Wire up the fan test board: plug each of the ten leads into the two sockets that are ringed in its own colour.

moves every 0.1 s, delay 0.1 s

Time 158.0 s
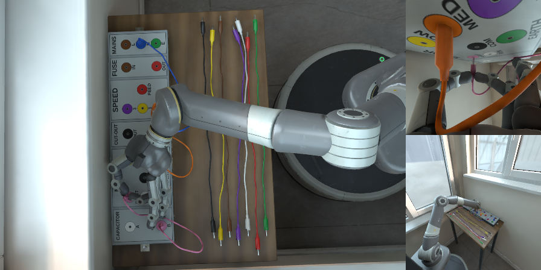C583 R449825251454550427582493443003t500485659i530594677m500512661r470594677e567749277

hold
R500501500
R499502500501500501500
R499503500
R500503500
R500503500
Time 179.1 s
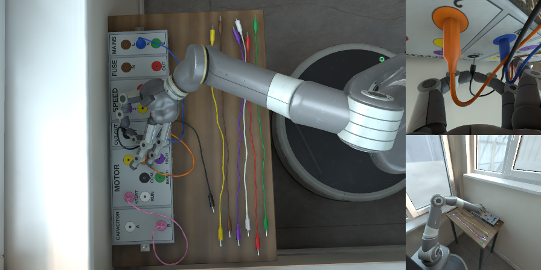C583 R448825292429554454550491414003t500484661i530595676m500510661r470592677e574741284

R499505501500498502500t500512492m500485491
R500505499t500511493i500499501m500487492
R500505500t500512492m500484491r500501500
R500505500t500513491m500482489
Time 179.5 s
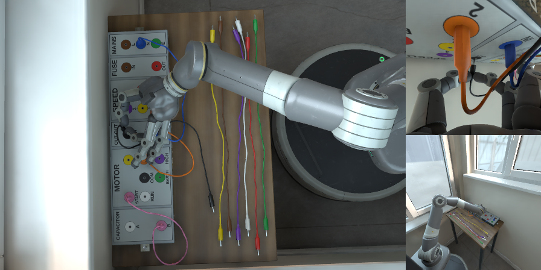C583 R448826293429552452552492415003t500484661i530596675m500510661r470594677e572742285

R500506500t500515490m500480488
Rt500516489m500479486
Rt500517488m500477485
Rt500518488m500476484
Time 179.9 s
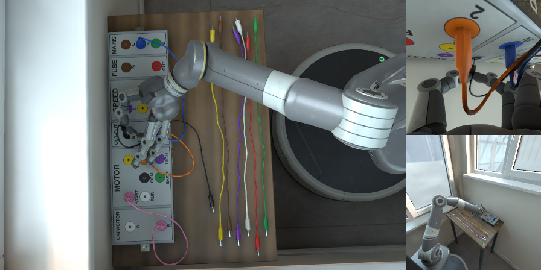C583 R448826293429551451552492415003t500484661i530596676m500510661r470595677e572743285

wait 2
R500505499
R500503499
R500501499
R500500499
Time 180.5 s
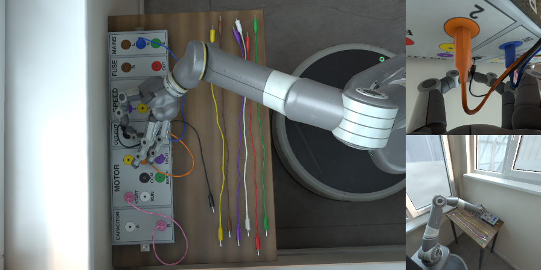C583 R448826293429552452552492415003t500484661i530596676m500510661r470595677e572742285

R501499498
R501499497
Rt500515490i500498501m500480488r500499500
Rt500511492i500496502m500486492r500497501
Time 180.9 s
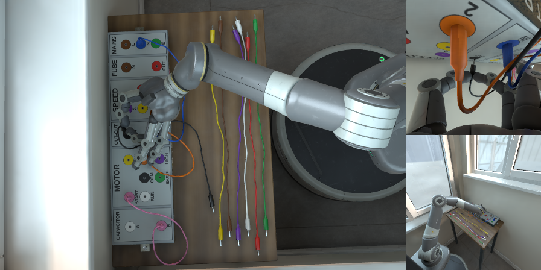C583 R448826292430552452552492415003t500484661i530595676m500510661r470595677e573742285

Rt500510493i500497501m500487493r500498500
Ri500499500
Rr500501499
R499500501
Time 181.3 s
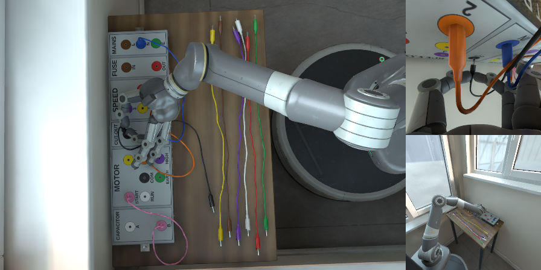C583 R448826292430552452552492415003t500484661i530594676m500510661r470592677e573742285

hold
hold
R500501500
R500503500
hold
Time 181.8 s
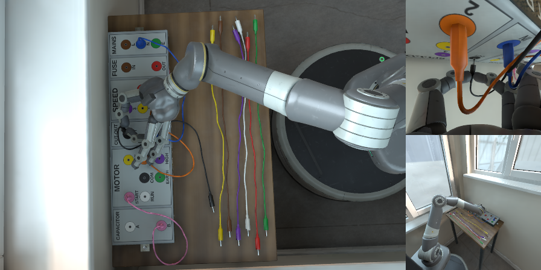C583 R448826292430552452552492415003t500484661i530595676m500510661r470593676e573742285

R500502501t500511493i500500501m500486492r500501500
Rt500512492m500484490
R499501500t500514491m500482489
Rt500515490i500499500m500480487
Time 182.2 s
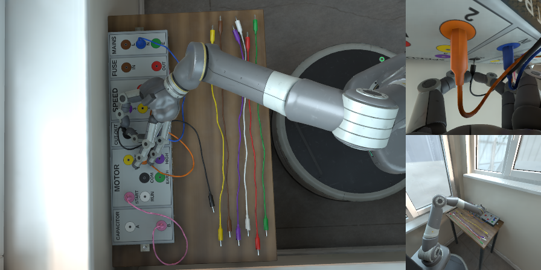C583 R448827292430552452552492415003t500484661i530596676m500510661r470594676e572742285

Rt500517488m500477484
R500501499500500500500t500518488m500476484
R500502498500500499500
R500502497
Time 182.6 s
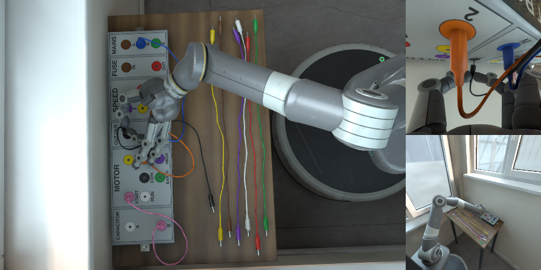C583 R448827292430552452552492415003t500484661i530596676m500510661r470594676e572742285

R500502497499499499500t500517489i500499501m500478486
R500503496t500518488m500476484
R500504496499500498500
R500504496i500499500
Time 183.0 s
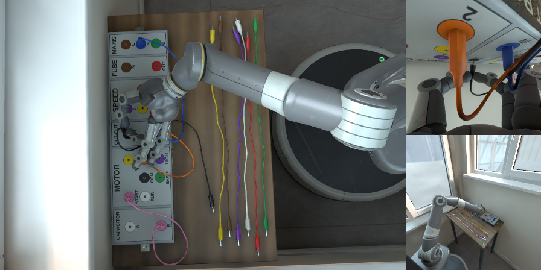C583 R448827292431553451553490416003t500484661i530595676m500510661r470594676e572743285

R500505496
hold
hold
R501503496t500516489m500478486
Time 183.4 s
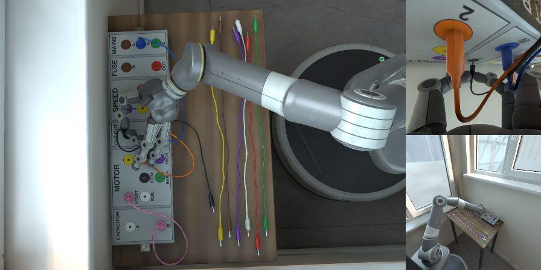C583 R448827292431553451552490415003t500484661i530595676m500510661r470594676e572743285

Rt500515491m500481488
R501502496t500513491m500482489
R501502496t500512492m500483489
Rt500512493m500484490
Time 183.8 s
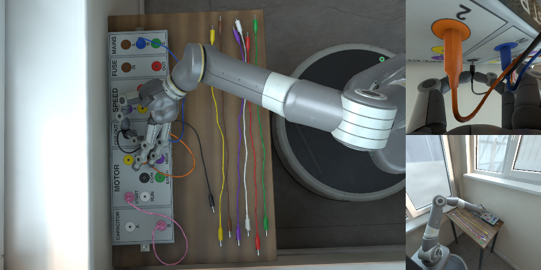C583 R448827291431553451552490415003t500484660i530595676m500511662r470594676e572743285

R500503497t500511494
R500504498m500484490
Rt500510494
R500505498m500485490
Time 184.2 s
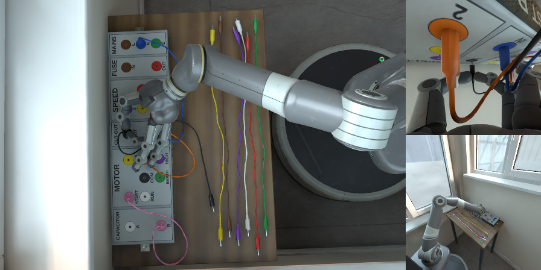C583 R448827291431553451552489416003t500485659i530595676m500511663r470594676e572743285

hold
hold
hold
Rt500509495
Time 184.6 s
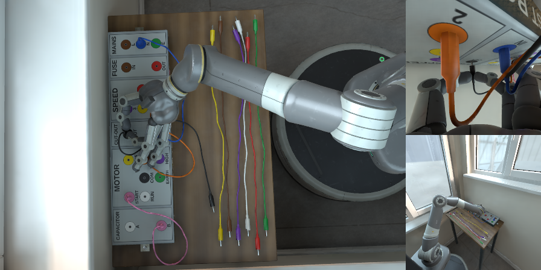C583 R448828291431553451552489416003t500485659i530595676m500512663r470594676e572743285

hold
R500500500
hold
hold
